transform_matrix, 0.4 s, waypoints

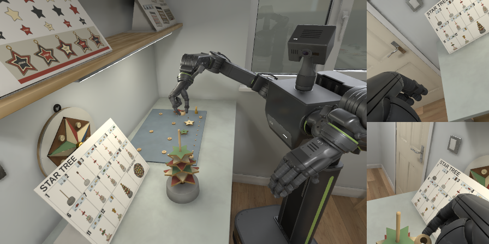R 545 14 332, -17 47 -87, 95 32 -1, 7, tips 13 26 104, 13 54 105, 5 37 53, -9 35 47, -18 35 42. L 363 438 345, 0 0 -100, -100 0 0, 81, tips 13 10 103, 18 -89 104, 3 -90 105, -11 -90 102, -24 -88 86. Base. Camera 635 746 704, -11 -86 -49, -99 15 -5
right matrix: -0.269 0.948 -0.168 0.545 0.824 0.317 0.470 0.014 0.499 -0.012 -0.867 0.332; gripper: 0.007; thumb: 0.013 0.026 0.104; index: 0.013 0.054 0.105; middle: 0.005 0.037 0.053; ring: -0.009 0.035 0.047; little: -0.018 0.035 0.042
left matrix: 0.000 -1.000 -0.001 0.363 -1.000 0.000 0.000 0.438 0.000 0.001 -1.000 0.345; gripper: 0.081; thumb: 0.013 0.010 0.103; index: 0.018 -0.089 0.104; middle: 0.003 -0.090 0.105; ring: -0.011 -0.090 0.102; little: -0.024 -0.088 0.086
base: 0.000 0.000 0.000

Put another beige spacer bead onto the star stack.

right matrix: -0.305 0.937 -0.172 0.570 0.812 0.350 0.467 0.083 0.498 0.002 -0.867 0.349; gripper: 0.000; thumb: 0.014 0.036 0.101; index: 0.015 0.045 0.102; middle: 0.005 0.037 0.054; ring: -0.008 0.035 0.048; little: -0.018 0.035 0.043
left matrix: 0.000 -1.000 -0.002 0.363 -1.000 0.000 -0.002 0.439 0.002 0.002 -1.000 0.345
